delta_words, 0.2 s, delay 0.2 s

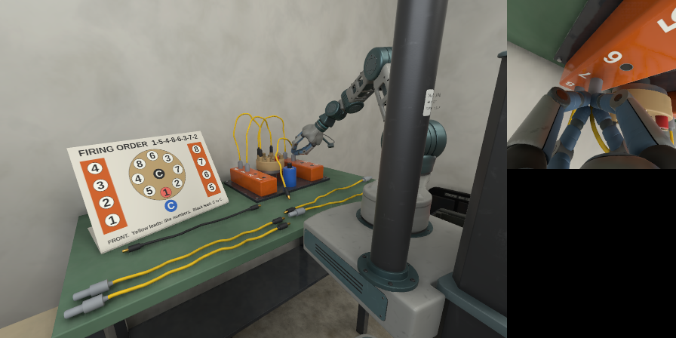R 200 230 1099, -58 72 39, -78 -34 -53, 9, tips 0 -12 158, 8 0 158, 0 15 158, -15 0 158. Base. Camera 355, -1 27 96, 100 5 0

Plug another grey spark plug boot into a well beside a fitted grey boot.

R right 3 up 5 near 2 tipaway 0 open 14t500492500i512500499m500507499r493500498 B500500500
